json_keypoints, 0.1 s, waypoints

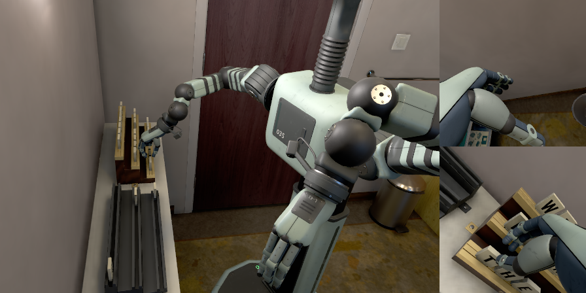R 381 -428 104, 6 5 -100, 92 -38 3, 15, tips 12 25 104, 20 54 105, 5 53 105, -8 34 54. L 461 341 433, 0 0 -100, -96 -29 0, 81, tips 13 10 103, 18 -89 104, 3 -89 105, -11 -90 102. Base. Camera 767 573 862, -48 -68 -55, -85 52 10
{"right": {"points": [374.0, -433.9, 223.6, 364.4, -421.5, 103.4, 397.0, -435.1, 104.5], "thumb": [12.3, 25.4, 104.4], "index": [20.0, 53.8, 105.0], "middle": [4.7, 53.0, 104.7], "ring": [-8.3, 34.0, 54.1]}, "left": {"points": [461.0, 341.5, 553.4, 412.8, 326.8, 433.5, 509.1, 355.9, 433.4], "thumb": [12.6, 10.3, 103.3], "index": [17.7, -89.0, 104.3], "middle": [3.4, -89.5, 105.3], "ring": [-10.6, -90.1, 102.1]}, "base": [0.0, 0.0, 0.000]}

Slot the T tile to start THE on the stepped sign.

{"right": {"points": [374.3, -433.6, 247.5, 361.9, -420.2, 127.2, 399.6, -435.9, 128.5], "thumb": [12.3, 21.4, 104.4], "index": [20.0, 57.7, 105.0], "middle": [5.7, 56.9, 104.7], "ring": [-8.3, 34.0, 54.3]}, "left": {"points": [461.1, 342.2, 553.2, 412.8, 328.1, 433.2, 509.4, 356.1, 433.1]}, "base": [0.2, 0.5, 0.000]}
